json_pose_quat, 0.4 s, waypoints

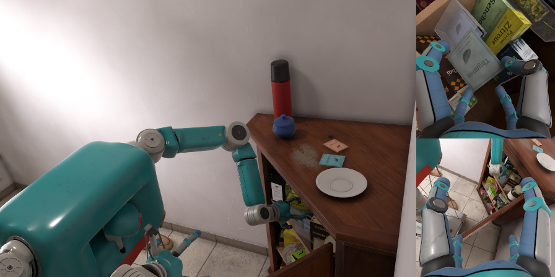R 369 -61 504, -12 81 -57, 91 -13 -38, 126, tips 0 -73 123, 72 0 123, 0 72 123, -72 0 123. L 445 536 163, 38 79 -48, -90 43 0, 65, tips 0 40 123, 71 0 120, 0 -39 123, -32 0 122. Camera 792 -509 1153, -47 73 -50, 87 46 -16
{"right": {"position": [0.369, -0.061, 0.504], "rotation": [0.413, -0.723, -0.513, -0.210], "gripper": 0.126, "thumb": [0.000, -0.073, 0.123], "index": [0.072, 0.000, 0.123], "middle": [0.000, 0.072, 0.123], "ring": [-0.072, 0.000, 0.123]}, "left": {"position": [0.445, 0.536, 0.163], "rotation": [0.433, -0.458, 0.727, 0.273], "gripper": 0.065, "thumb": [0.000, 0.040, 0.123], "index": [0.071, 0.000, 0.120], "middle": [0.000, -0.039, 0.123], "ring": [-0.032, 0.000, 0.122]}}

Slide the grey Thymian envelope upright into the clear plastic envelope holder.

{"left": {"position": [0.457, 0.566, 0.162], "rotation": [0.442, -0.456, 0.724, 0.270], "gripper": 0.050, "thumb": [0.000, 0.035, 0.122], "middle": [0.000, -0.032, 0.122]}}
